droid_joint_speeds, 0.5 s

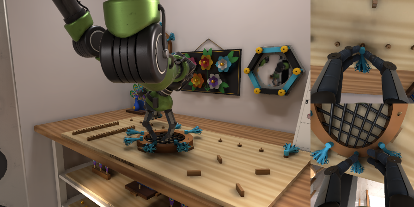R joints -26 0 91 40 -92 90, 387 7 806, 0 -1 -100, 47 -88 1, 21, tips 0 -19 146, 12 19 147, -12 19 147. L joints -1 27 54 -39 -81 -86, 616 273 798, 0 -3 -100, 6 100 -3, 5, tips 0 11 145, 12 -12 147, -12 -11 146. Torso joints 694. Base. Camera -181 -543 1048, 70 70 -17, 70 -71 -2

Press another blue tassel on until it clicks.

[0.00, 0.03, 0.13, -0.19, -0.30, -0.20, 0.81, 0.000, 0.003, -0.004, 0.000, 0.000, 0.000, 0.000, 0.000, 0.000, -0.02, -0.08, 0.26, 0.02, -0.12, -0.10, 1.00, 0.000, 0.000, 0.000, 0.000, 0.000, 0.000, 0.000, 0.000, 0.000, 0.002, 0.001, 0.000, 0.000]
